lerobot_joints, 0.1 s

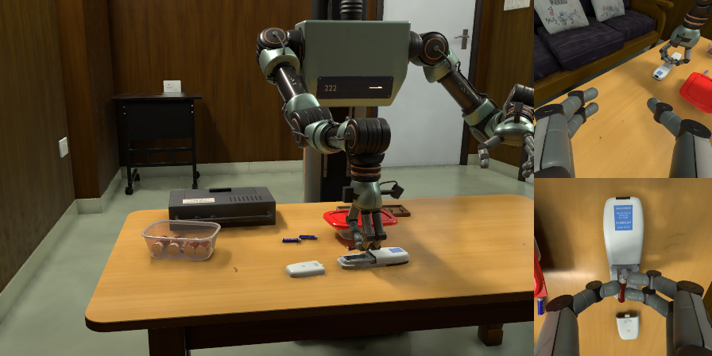R joints 45 -13 54 -10 -100 -2, 627 -115 37, 0 0 -100, 99 17 0, 6, tips 0 -12 129, 12 13 130, -12 9 131. L joints 2 42 121 64 -60 71, 541 236 184, 64 -53 -56, -64 -77 0, 68, tips 0 43 146, 12 -42 147, -12 -43 147. Torso joints 343. Base. Camera 1533 -407 420, -96 10 -24, 10 99 0
{"right_j1.pos": 45.1, "right_j2.pos": -13.3, "right_j3.pos": 54.5, "right_j4.pos": -9.6, "right_j5.pos": -99.9, "right_j6.pos": -1.9, "right_grip.pos": 5, "right_thumb_x.pos": 0.0, "right_thumb_y.pos": -12.2, "right_thumb_z.pos": 129.0, "right_index_x.pos": 11.5, "right_index_y.pos": 13.0, "right_index_z.pos": 129.5, "right_middle_x.pos": -11.5, "right_middle_y.pos": 9.1, "right_middle_z.pos": 130.8, "left_j1.pos": 1.7, "left_j2.pos": 41.7, "left_j3.pos": 120.7, "left_j4.pos": 64.0, "left_j5.pos": -60.3, "left_j6.pos": 70.8, "left_grip.pos": 54, "left_thumb_x.pos": 0.0, "left_thumb_y.pos": 42.8, "left_thumb_z.pos": 145.6, "left_index_x.pos": 11.5, "left_index_y.pos": -42.1, "left_index_z.pos": 146.5, "left_middle_x.pos": -11.5, "left_middle_y.pos": -42.6, "left_middle_z.pos": 146.7, "t1.pos": 342.6, "forward.pos": 0.0, "left.pos": 0.0, "turn_left.pos": 0.0}

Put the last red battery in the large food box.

{"right_j1.pos": 41.2, "right_j2.pos": -10.9, "right_j3.pos": 63.1, "right_j4.pos": -9.1, "right_j5.pos": -102.1, "right_j6.pos": -9.8, "right_grip.pos": 0, "right_thumb_x.pos": 0.0, "right_thumb_y.pos": -10.5, "right_thumb_z.pos": 128.1, "right_index_x.pos": 11.5, "right_index_y.pos": 12.4, "right_index_z.pos": 129.4, "right_middle_x.pos": -11.5, "right_middle_y.pos": 5.8, "right_middle_z.pos": 129.1, "left_j1.pos": 1.7, "left_j2.pos": 41.6, "left_j3.pos": 120.8, "left_j4.pos": 63.9, "left_j5.pos": -60.3, "left_j6.pos": 70.8, "left_grip.pos": 54, "left_thumb_x.pos": 0.0, "left_thumb_y.pos": 42.8, "left_thumb_z.pos": 145.8, "left_index_x.pos": 11.5, "left_index_y.pos": -42.6, "left_index_z.pos": 146.6, "left_middle_x.pos": -11.5, "left_middle_y.pos": -42.2, "left_middle_z.pos": 146.7, "t1.pos": 342.6, "forward.pos": 0.0, "left.pos": 0.0, "turn_left.pos": 0.0}
